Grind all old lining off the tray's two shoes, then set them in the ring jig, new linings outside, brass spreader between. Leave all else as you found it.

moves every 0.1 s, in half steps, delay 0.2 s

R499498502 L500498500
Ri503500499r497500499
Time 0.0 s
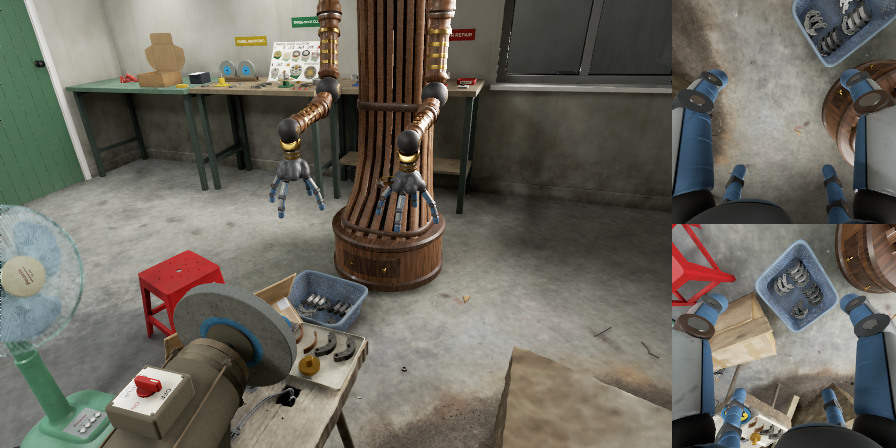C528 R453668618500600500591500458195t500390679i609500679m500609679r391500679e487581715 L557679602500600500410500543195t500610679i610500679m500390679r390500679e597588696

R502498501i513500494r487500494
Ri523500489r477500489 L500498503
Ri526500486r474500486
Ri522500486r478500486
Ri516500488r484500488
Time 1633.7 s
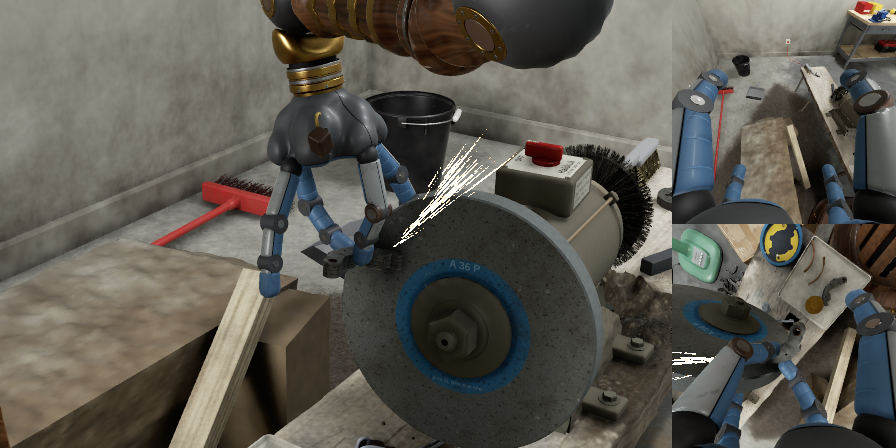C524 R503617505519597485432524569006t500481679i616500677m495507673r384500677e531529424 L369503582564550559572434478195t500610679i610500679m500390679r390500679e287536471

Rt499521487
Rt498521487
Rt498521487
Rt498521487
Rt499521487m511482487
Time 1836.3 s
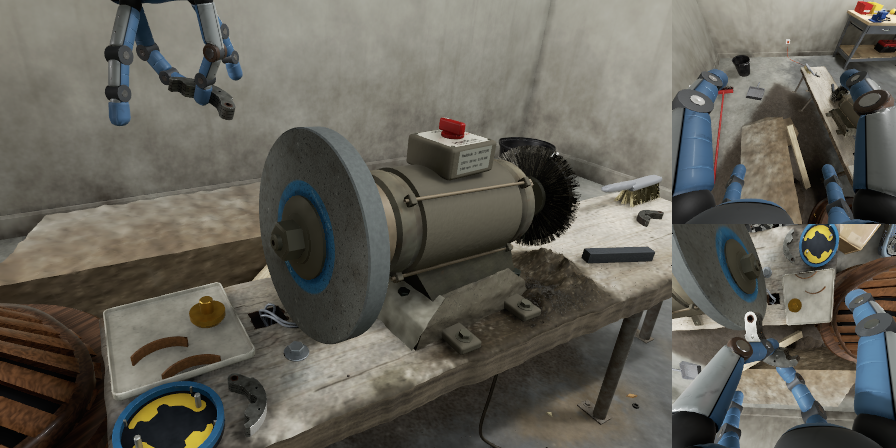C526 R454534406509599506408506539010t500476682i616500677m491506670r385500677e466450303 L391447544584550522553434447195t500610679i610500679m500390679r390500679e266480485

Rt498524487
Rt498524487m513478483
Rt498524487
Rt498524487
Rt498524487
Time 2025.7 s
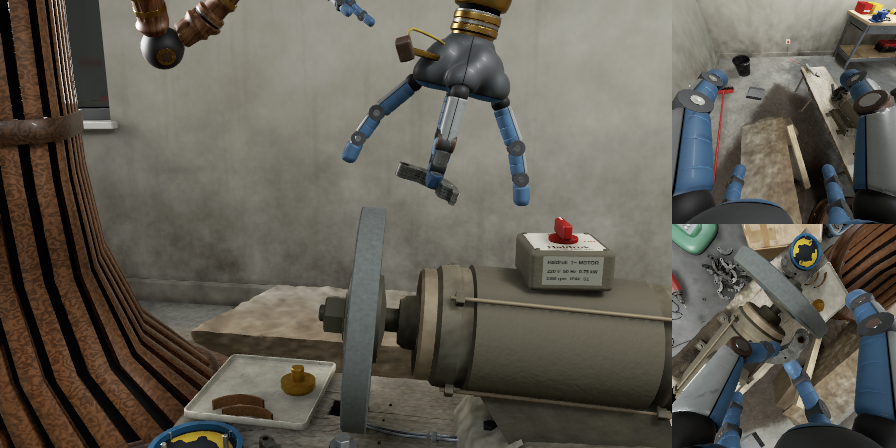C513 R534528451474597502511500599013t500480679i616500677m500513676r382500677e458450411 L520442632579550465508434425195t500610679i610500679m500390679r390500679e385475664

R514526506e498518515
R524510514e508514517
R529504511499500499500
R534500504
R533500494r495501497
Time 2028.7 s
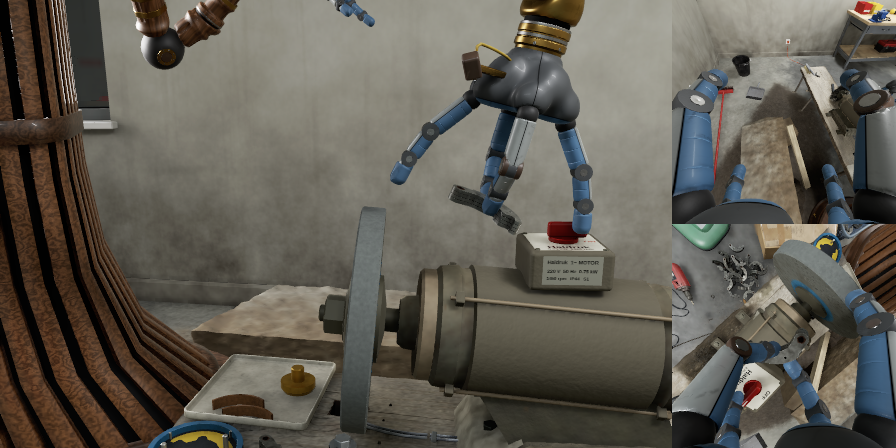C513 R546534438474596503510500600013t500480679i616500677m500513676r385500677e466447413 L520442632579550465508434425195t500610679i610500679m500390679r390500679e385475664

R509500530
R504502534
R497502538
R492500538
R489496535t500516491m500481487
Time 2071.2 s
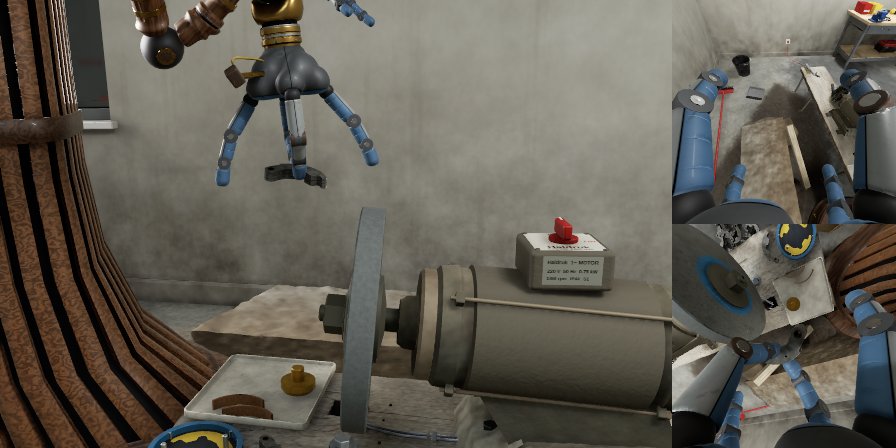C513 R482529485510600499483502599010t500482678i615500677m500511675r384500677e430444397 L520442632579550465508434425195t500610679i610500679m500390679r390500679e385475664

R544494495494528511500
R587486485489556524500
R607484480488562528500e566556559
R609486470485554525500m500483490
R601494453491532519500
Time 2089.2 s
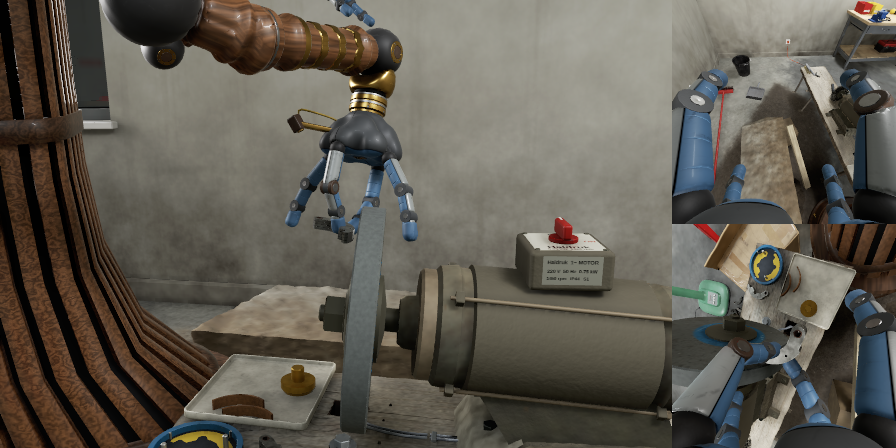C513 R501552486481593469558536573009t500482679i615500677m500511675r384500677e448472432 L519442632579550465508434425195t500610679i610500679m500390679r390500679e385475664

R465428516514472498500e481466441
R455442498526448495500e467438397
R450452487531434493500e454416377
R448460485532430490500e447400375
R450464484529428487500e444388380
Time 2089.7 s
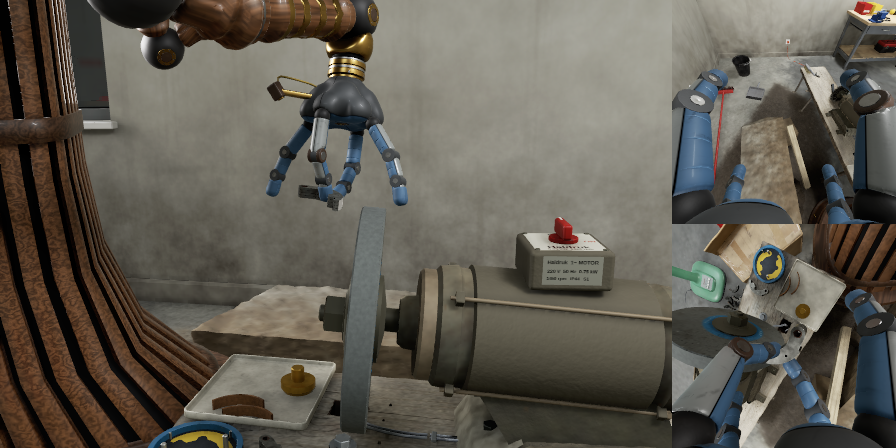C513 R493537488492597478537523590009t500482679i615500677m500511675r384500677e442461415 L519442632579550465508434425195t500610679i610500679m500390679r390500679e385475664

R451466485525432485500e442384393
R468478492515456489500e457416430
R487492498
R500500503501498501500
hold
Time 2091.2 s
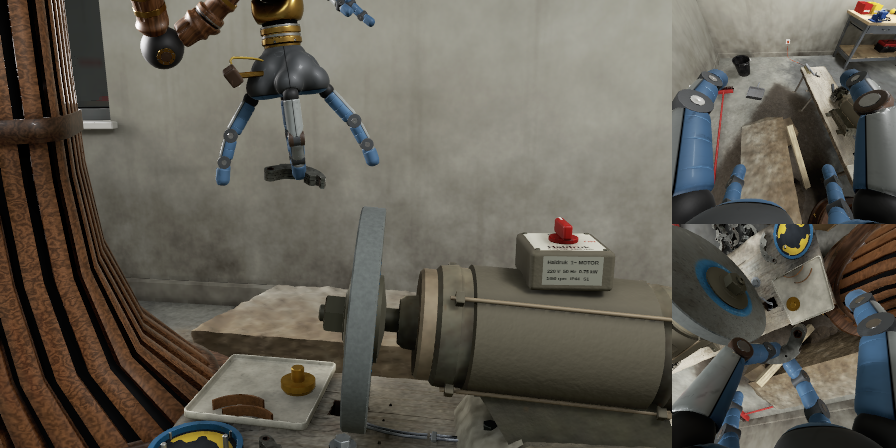C513 R482528485510600499487502599009t500482679i615500677m500511675r384500677e433441395 L520442632579550465508434425195t500610679i610500679m500390679r390500679e385475664

hold
hold
hold
hold
hold
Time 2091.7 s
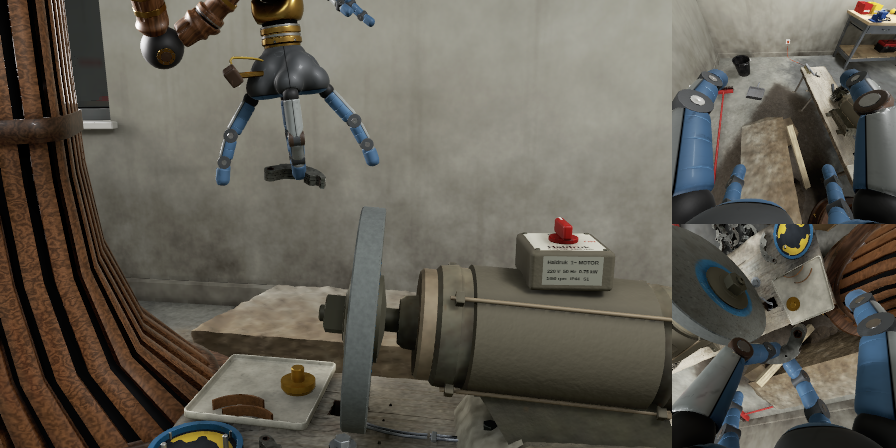C513 R482528485510600499487502599009t500482679i615500677m500511675r384500677e433441395 L520442632579550465508434425195t500610679i610500679m500390679r390500679e385475664

hold
hold
hold
hold
hold
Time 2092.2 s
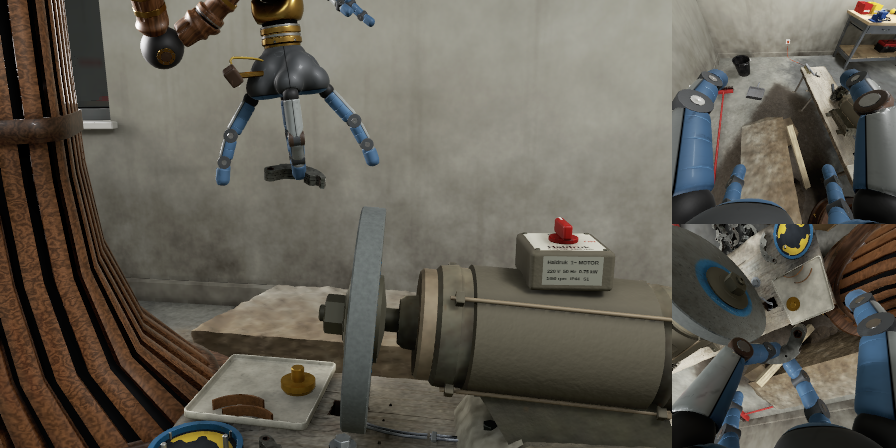C513 R482528485510600499487502599009t500482679i615500677m500511675r384500677e433441395 L520442632579550465508434425195t500610679i610500679m500390679r390500679e385475664

hold
hold
hold
hold
hold
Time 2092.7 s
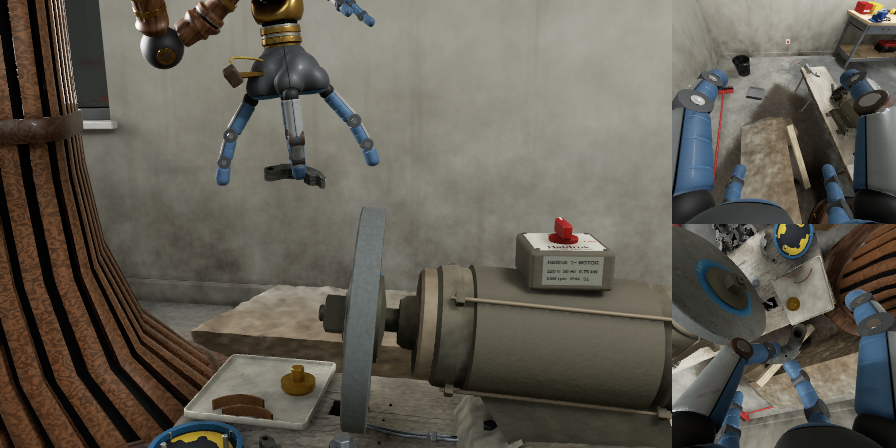C513 R482528485510600499487502599009t500482679i615500677m500511675r384500677e433441395 L520442632579550465508434425195t500610679i610500679m500390679r390500679e385475664

hold
hold
hold
hold
hold
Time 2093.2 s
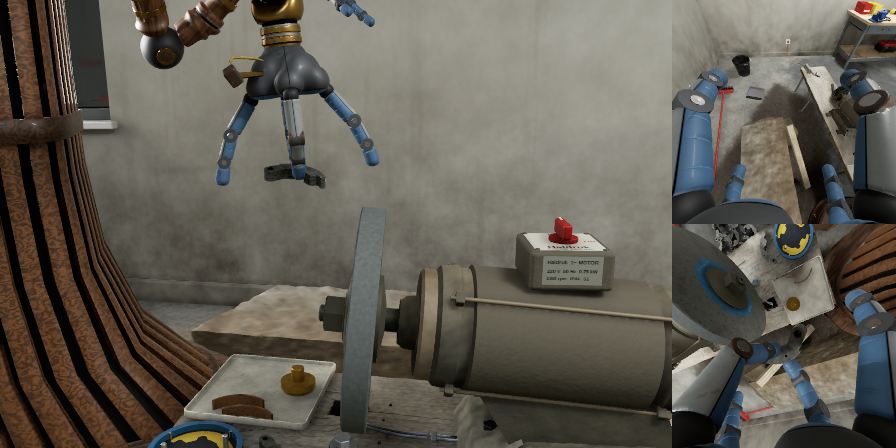C513 R482528485510600499487502599009t500482679i615500677m500511675r384500677e433441395 L520442632579550465508434425195t500610679i610500679m500390679r390500679e385475664

hold
hold
hold
hold
hold
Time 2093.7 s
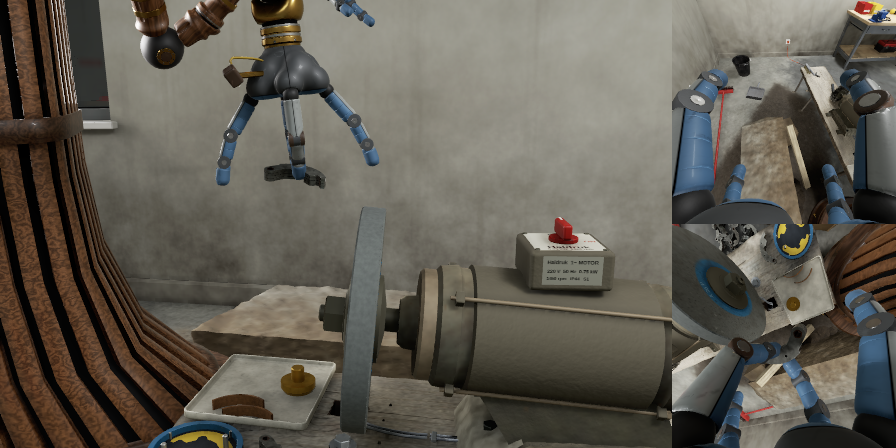C513 R482528485510600499487502599009t500482679i615500677m500511675r384500677e433441395 L520442632579550465508434425195t500610679i610500679m500390679r390500679e385475664

hold
hold
hold
hold
R546494493494526511500
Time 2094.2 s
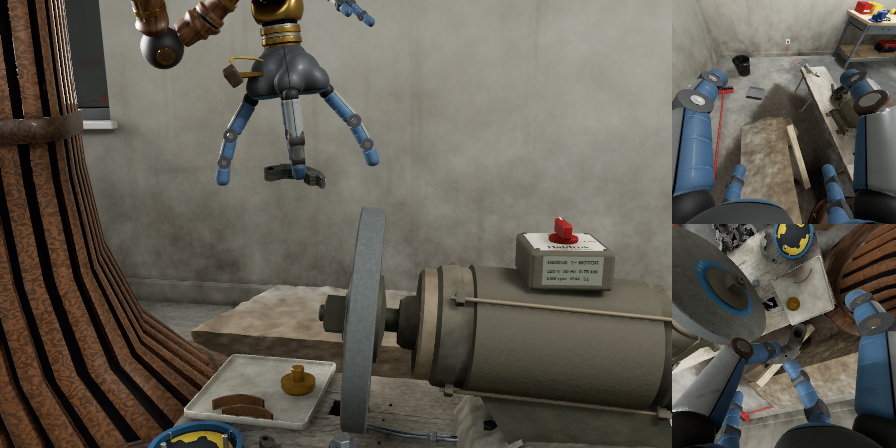C513 R482528485510600499487502599009t500482679i615500677m500511675r384500677e433441395 L520442632579550465508434425195t500610679i610500679m500390679r390500679e385475664

R591486484489554524500
R613484477488560528500e566546551
R612488467486550526500
R602494449494526520500
R590502433504502513500
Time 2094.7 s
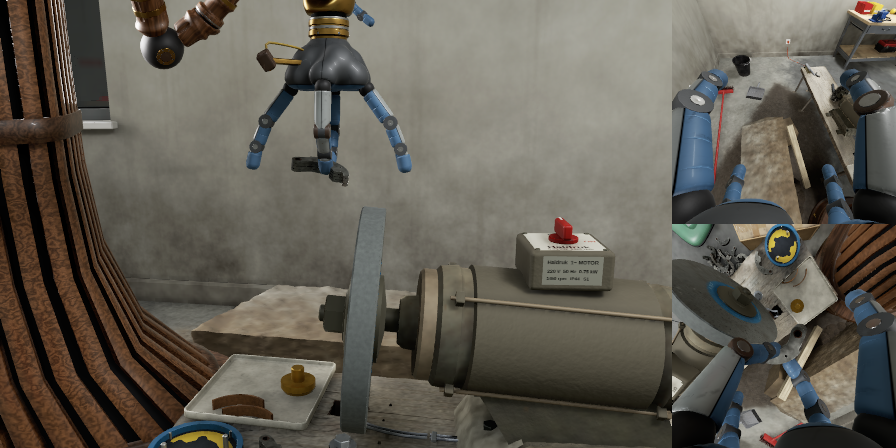C513 R500526480491599492520510597009t500482679i615500677m500511675r384500677e448450406 L520442632579550465509434425195t500610679i610500679m500390679r390500679e385475664

R584506422510490507500
R582508421512486508500e503492494
R582510421512486508500e508498503
R579512424511486506500
R570516432510488505500
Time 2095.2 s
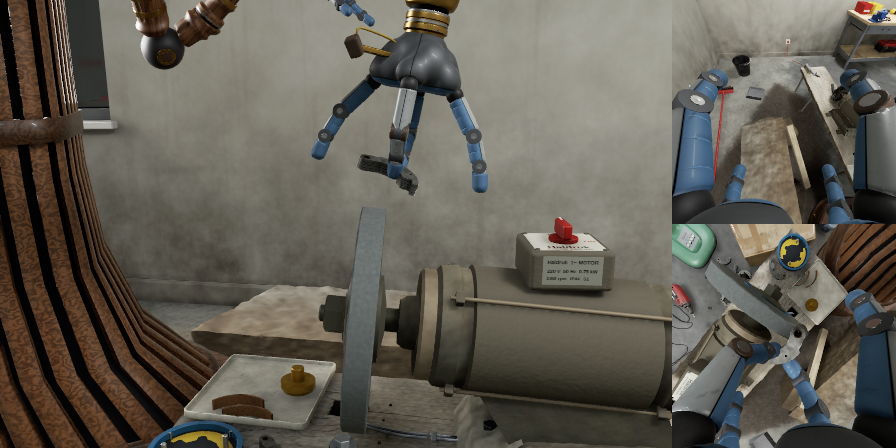C513 R523527461478597498519506598009t500482679i615500677m500511675r384500677e455447407 L519442632579550465508434425195t500610679i610500679m500390679r390500679e385475664

R556524448508490503500e521500511
R534532474e502526523
R513536496499498499500e495528521
R512524510
R524508514
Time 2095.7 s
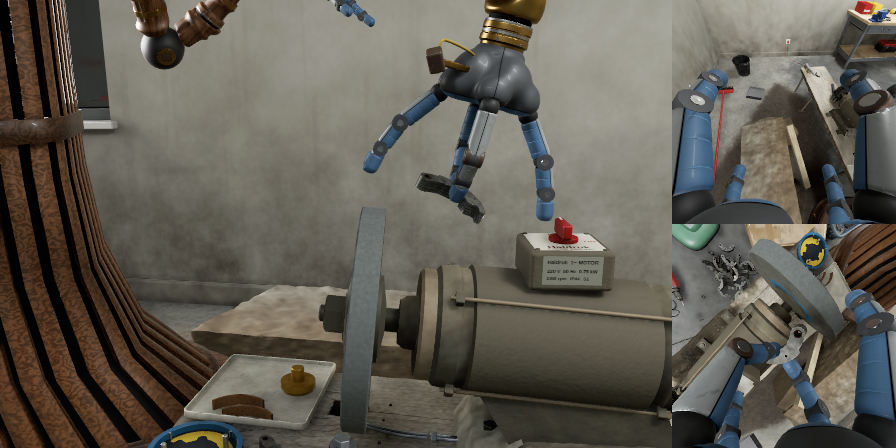C513 R538533447473596504510499599009t500482679i615500677m500511675r384500677e461448411 L520442632579550465508434425195t500610679i610500679m500390679r390500679e384475664

R529502511
R532502505
R534502496
R534502490
R527500485
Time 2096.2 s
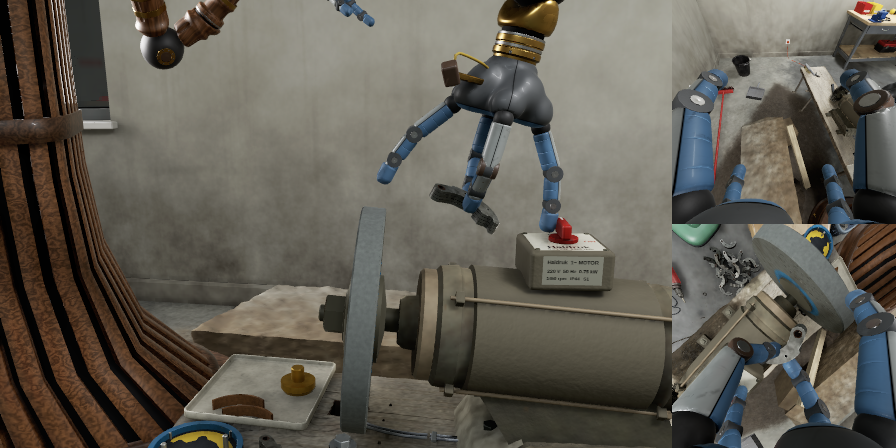C513 R543534449474596503510500599009t500482679i615500677m500511675r398499682e467446414 L519442632579550465508434425195t500610679i610500679m500390679r390500679e385475664

R517492487
R508472488
R500460489
R491472467
R484494447
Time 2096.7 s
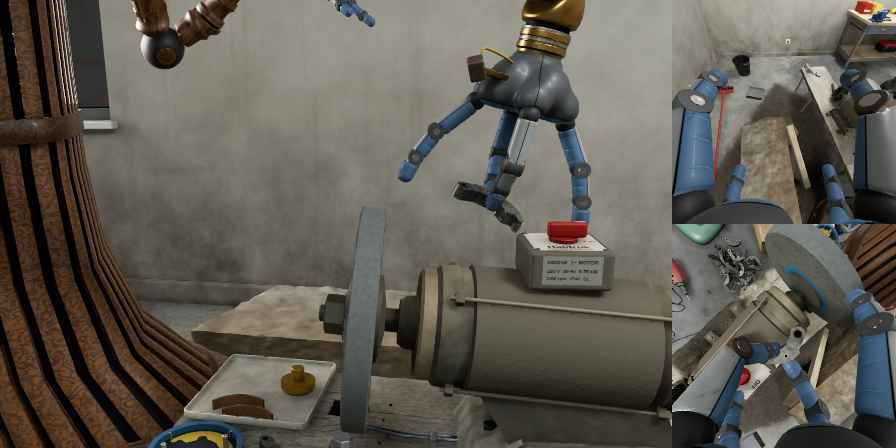C513 R548531445474597503510500600009t500482679i615500677m500511675r385500677e470443412 L520442632579550465508434425195t500610679i610500679m500390679r390500679e384475664

R487504460
hold
hold
hold
R501500501
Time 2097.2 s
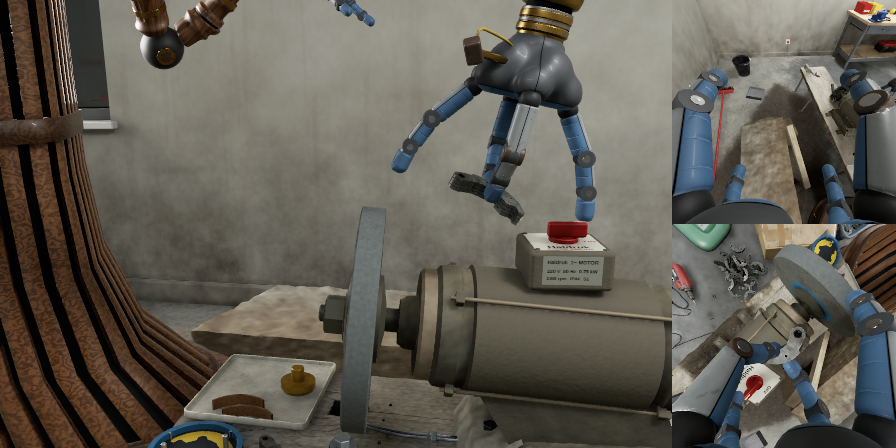C513 R546529437474597503510500600009t500482679i615500677m500511675r385500677e466442409 L520442632579550465508434425195t500610679i610500679m500390679r390500679e385475664

hold
hold
hold
hold
hold
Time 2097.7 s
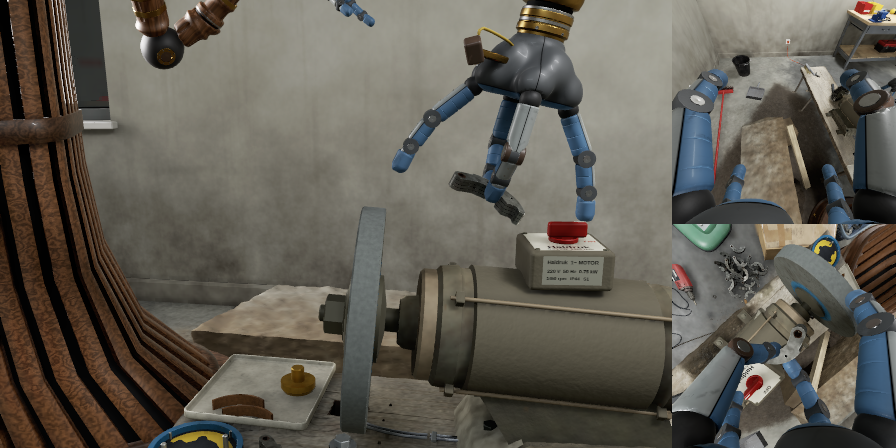C513 R546529437474597503510500600009t500482679i615500677m500511675r385500677e466442409 L520442632579550465508434425195t500610679i610500679m500390679r390500679e385475664

hold
hold
R501518501m501484490
R503532503
R507532510
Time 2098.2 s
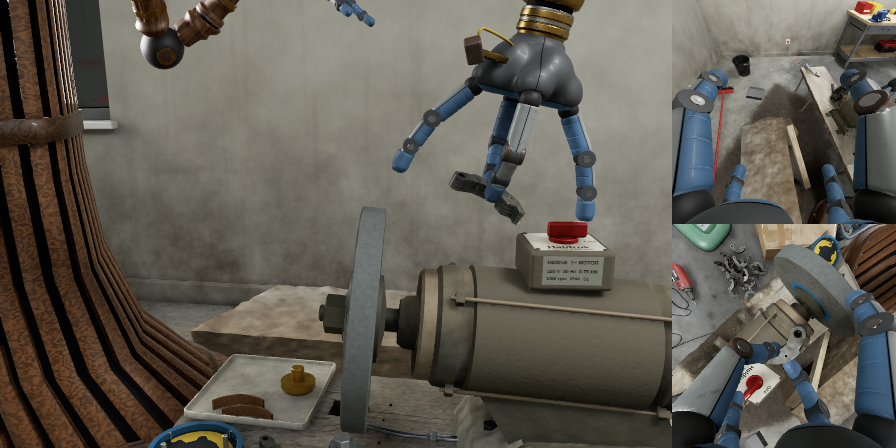C513 R546529436474597503510500600009t500482679i615500677m500511675r385500677e466442409 L520442632579550465508434425195t500610679i610500679m500390679r390500679e385475664

R511520515
R513508520
R512502525
R509500530
R504500534
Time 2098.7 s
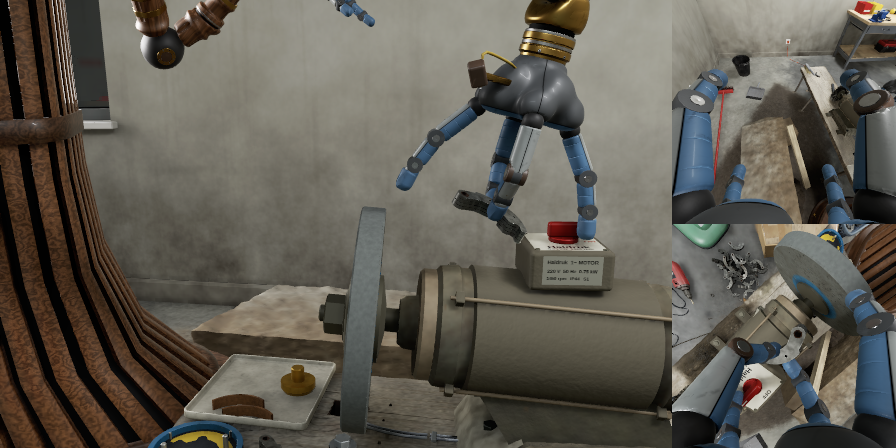C513 R548535439474597503510500599009t500482679i615500677m500511675r386497677e469444413 L520442632579550465508434425195t500610679i610500679m500390679r390500679e385475664

R499500537
R493500537
R489496532
R489490521
R495470510
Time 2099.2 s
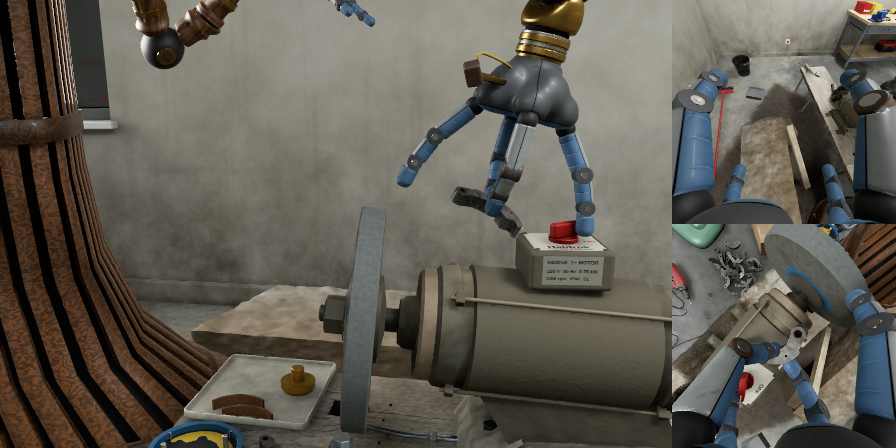C513 R548535446474597503512501599009t500482679i615500677m500511675r382495676e470445414 L520442632579550465508434425195t500610679i610500679m500390679r390500679e384475664

R503454500501496501500
R506466497
hold
R503502503500500500500
hold
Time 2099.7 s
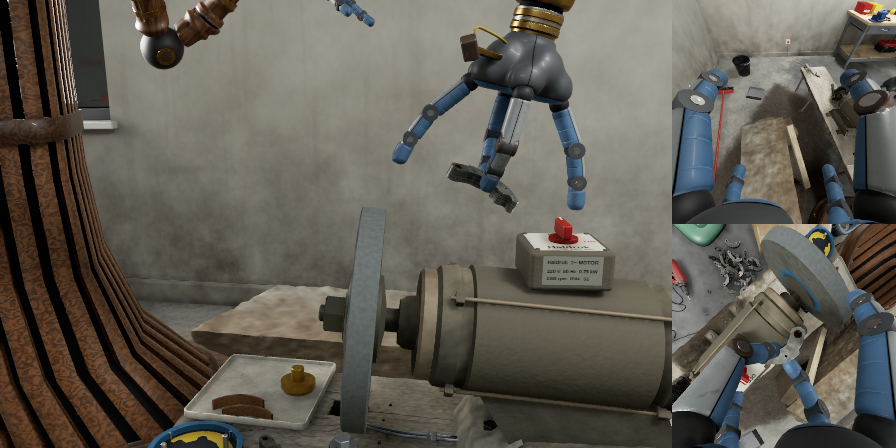C513 R547527447474597503509500600009t500482679i615500677m500511675r384500677e470442412 L519442632579550465508434425195t500610679i610500679m500390679r390500679e384475664

R501500501
hold
R478498520496504498500e473516495
R439498551490510495500
R408496574488512492500
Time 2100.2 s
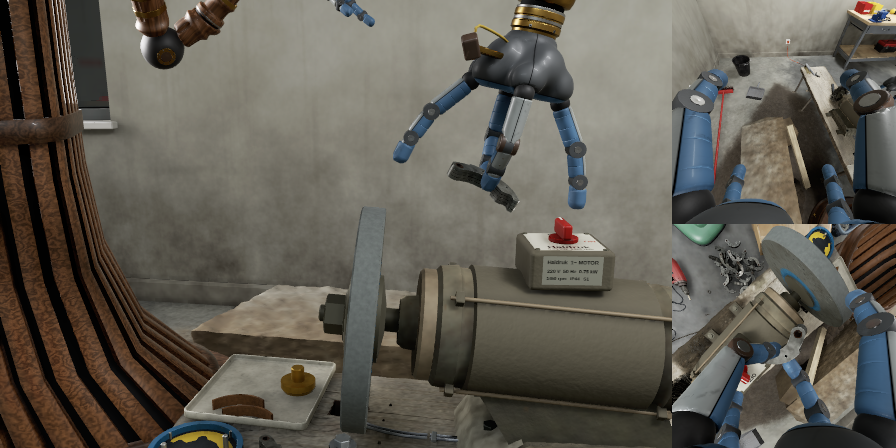C513 R545527448475597502511501599009t500482679i615500677m500511675r384500677e468444412 L520442632579550465508434425195t500610679i610500679m500390679r390500679e384475664

R399494580488512492500
R401494581489514494500
R402496580489514494500
R404502581486514494500
R405506583486518494500
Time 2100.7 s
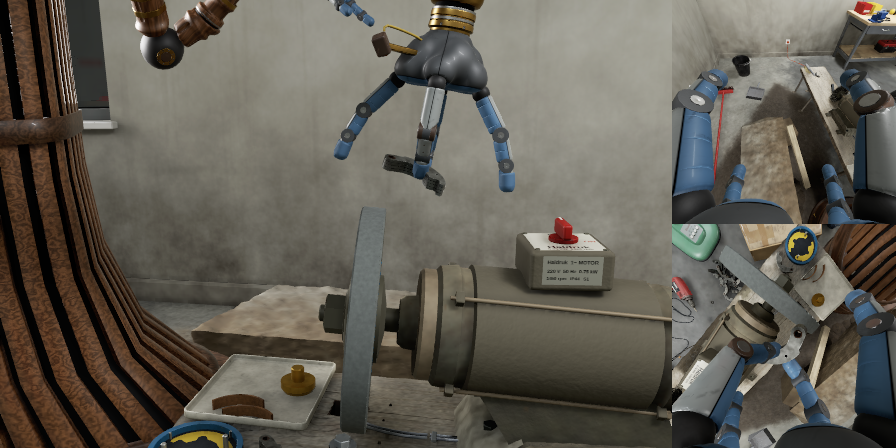C513 R522525466482598495522509597009t500482679i615500677m500511675r384500677e450455411 L519442632579550465508434425195t500610679i610500679m500390679r390500679e385475664

R422524583482524492500e489522518
R449554577475532493500e518526537
R475578573472538493500e523546566
R486588570471540492500e515560587
R490568553476530492500
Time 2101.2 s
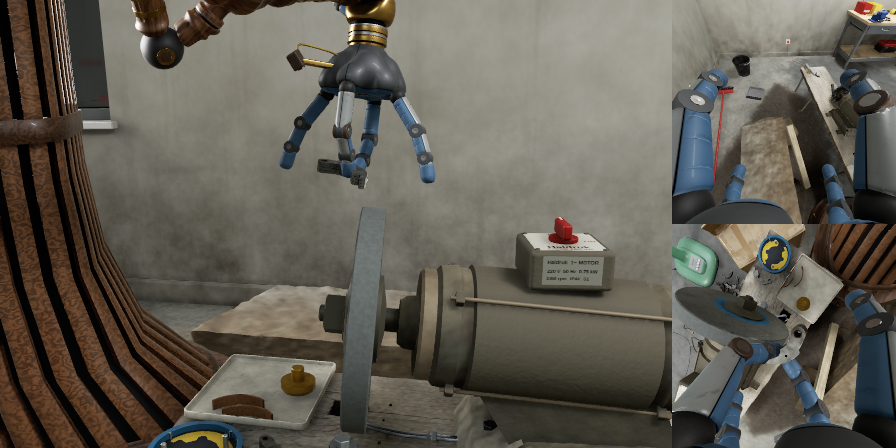C513 R502533487488597480545524586009t500482679i615500677m500511675r384500677e450465423 L519442632579550465508434425195t500610679i610500679m500390679r390500679e385475664

R495532527487514495500
hold
hold
R503502503
hold
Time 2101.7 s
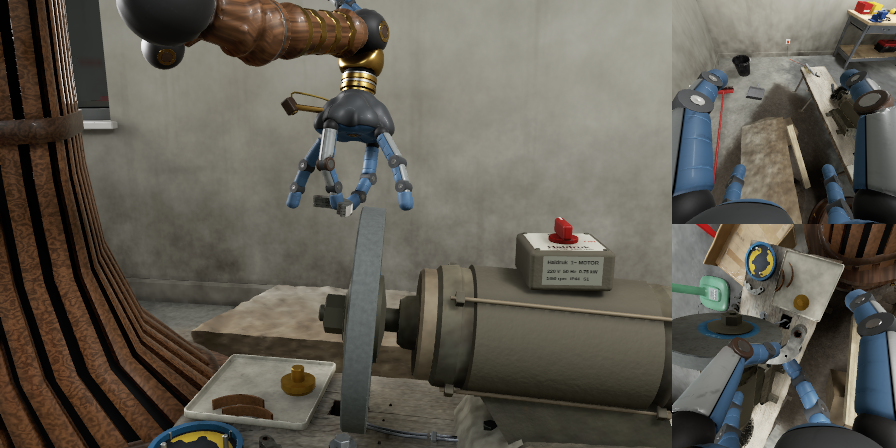C513 R501544495487594469561532572009t500482679i615500677m500511675r384500677e451472434 L519442632579550465508434425195t500610679i610500679m500390679r390500679e385475664

hold
hold
hold
hold
R504516480500498506500
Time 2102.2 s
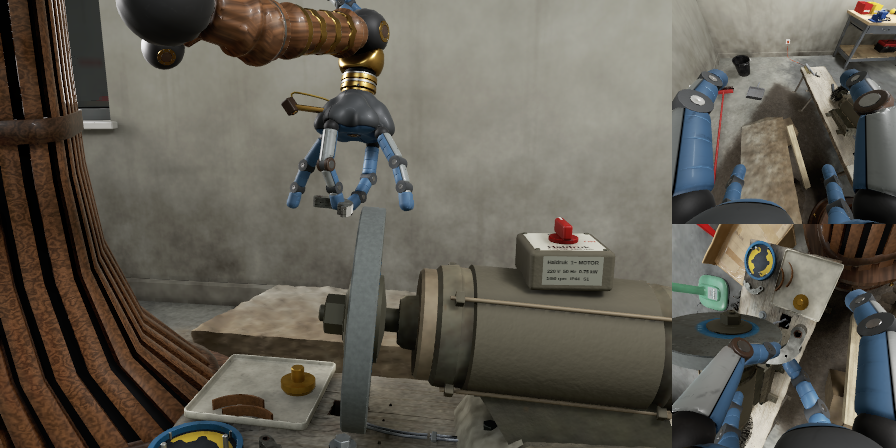C513 R501544495487594469561532573009t500482679i615500677m500511675r384500677e451472434 L519442632579550465508434425195t500610679i610500679m500390679r390500679e385475664

R504530461500496508500
R505534452501494510500
R504530458501494510500
R505524468
R507516478
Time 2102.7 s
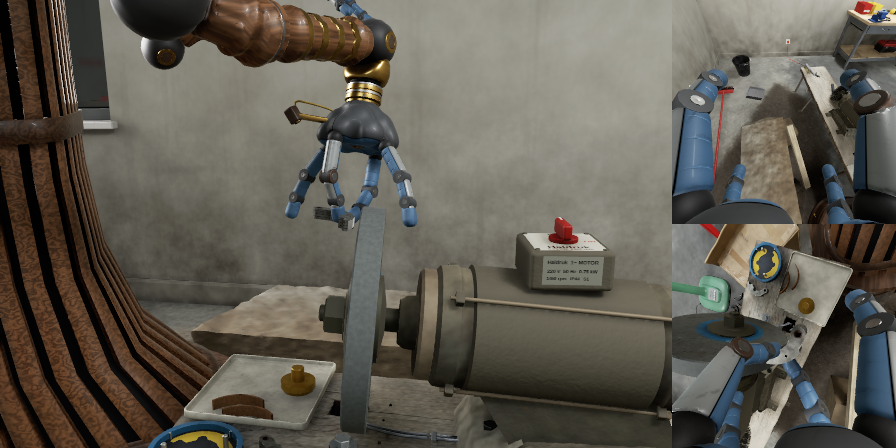C513 R501550487483593469556535575009t500482679i615500677m500511675r384500677e450470429 L520442632579550465508434425195t500610679i610500679m500390679r390500679e385475664

R503508489
R501504499
hold
hold
hold
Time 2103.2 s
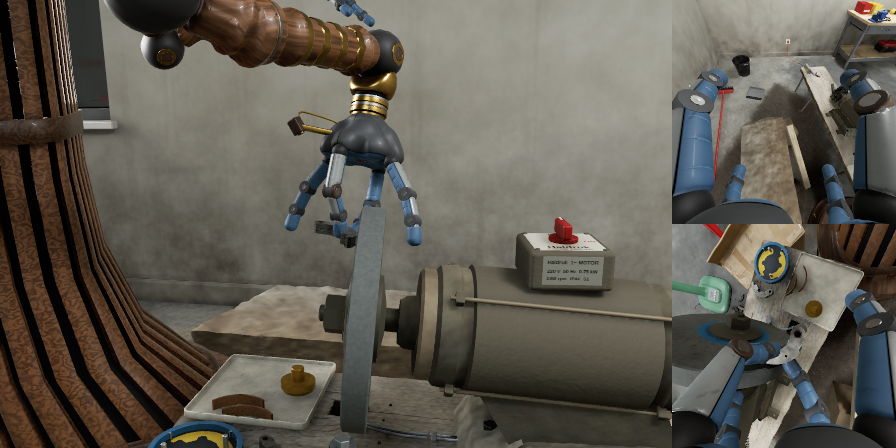C513 R502553482482593469555536575009t500482679i615500677m500511675r384500677e449469428 L519442632579550465508434425195t500610679i610500679m500390679r390500679e385475664

hold
hold
R507500502500500506500
R513500502501500510500
R513502502500500508500
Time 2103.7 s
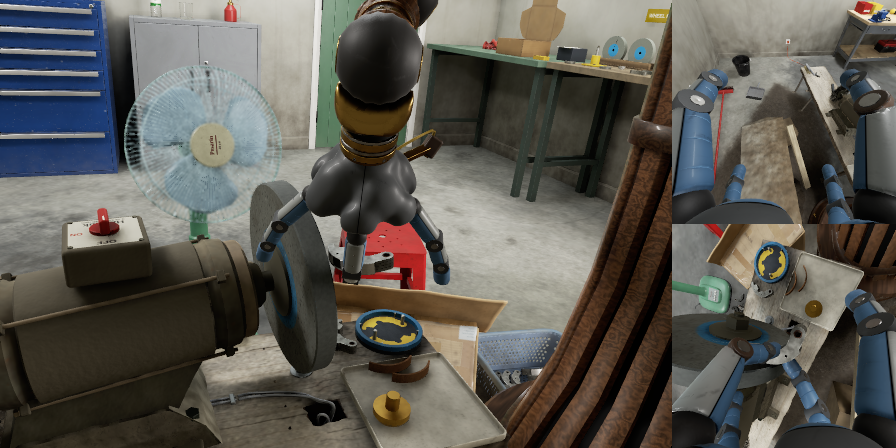C523 R511577401500593536490536407009t500482679i615500677m500511675r384500677e529493473 L572466262414550490455434560195t500610679i610500679m500390679r390500679e704499303

R490502494
R492502493
R493500495e492492508
R493500495
hold
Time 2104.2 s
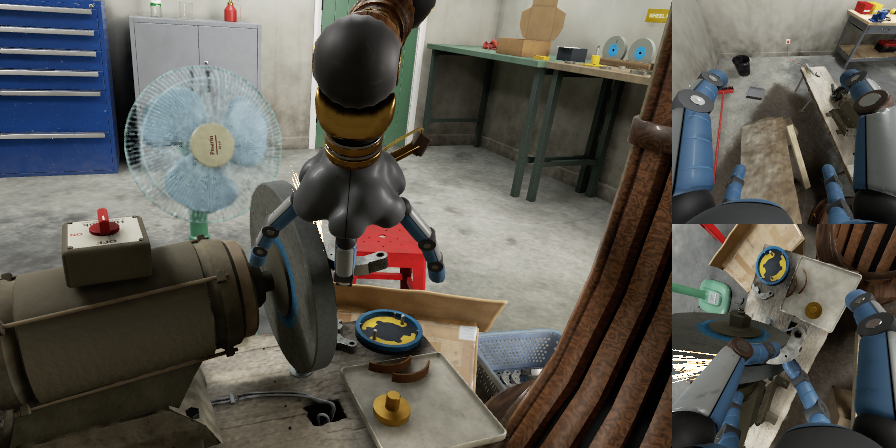C523 R509577400504592539492539408010t500482679i615500677m499511675r384500677e527493471 L572466263414550490455434560195t500610679i610500679m500390679r390500679e704499303

hold
hold
Rt499518489m503485491
hold
hold
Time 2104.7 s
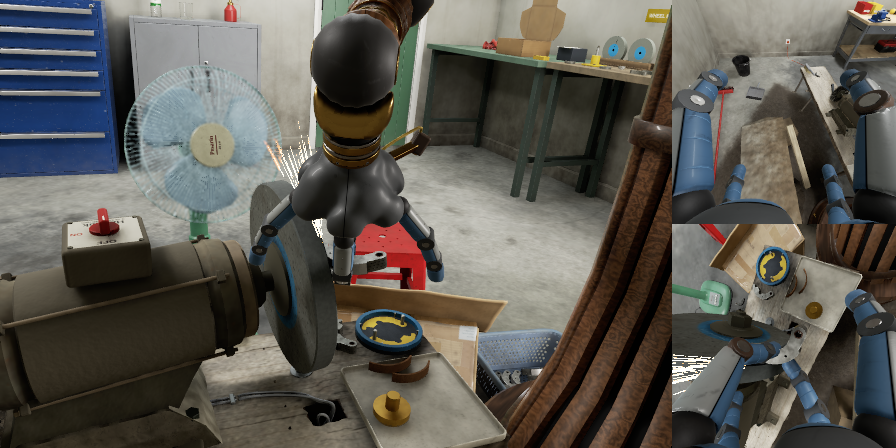C523 R509577400505592539491539408010t500481679i615500677m499511675r384500677e527493471 L572466263414550490455434560195t500610679i610500679m500390679r390500679e704499303

hold
R497502495
hold
hold
hold
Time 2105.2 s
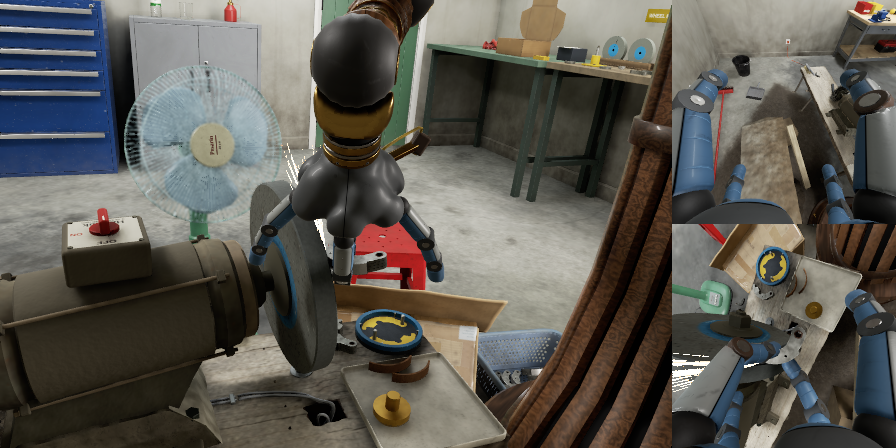C523 R509577400504592539491539408010t500481679i615500677m499511675r384500677e527493471 L572466262414550490455434560195t500610679i610500679m500390679r390500679e704499303

hold
hold
hold
R497502497
hold
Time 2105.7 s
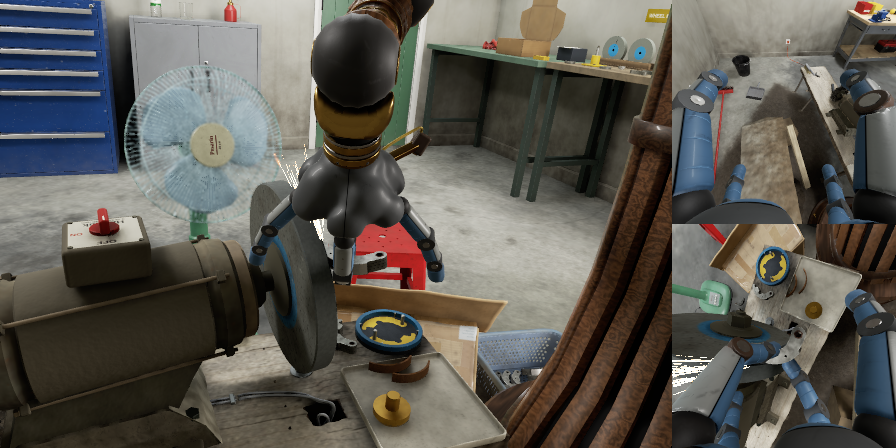C523 R509577400504592539491539408010t500481679i615500677m499511675r384500677e527493471 L572466262414550490455434560195t500610679i610500679m500390679r390500679e704499303

hold
hold
hold
hold
hold
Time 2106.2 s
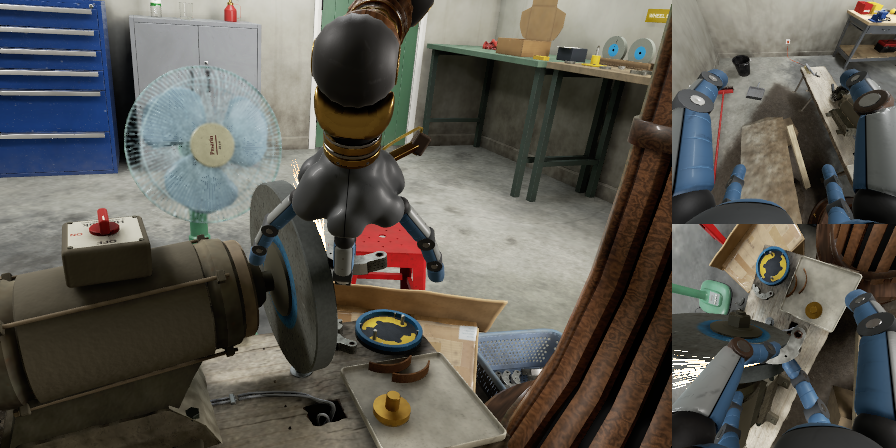C523 R509577400504592539491539408010t500481679i615500677m499511676r384500677e527493471 L572466262414550490455434560195t500610679i610500679m500390679r390500679e704499303

Rt499518489m504485491
hold
hold
hold
hold
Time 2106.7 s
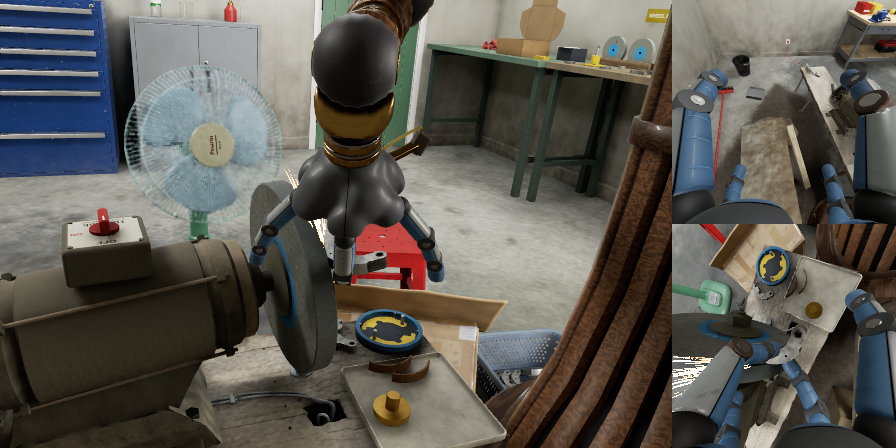C523 R509577400504592539491539408010t500481679i615500677m499511676r384500677e527493471 L572466262414550490455434560195t500610679i610500679m500390679r390500679e704499303

hold
hold
hold
hold
hold
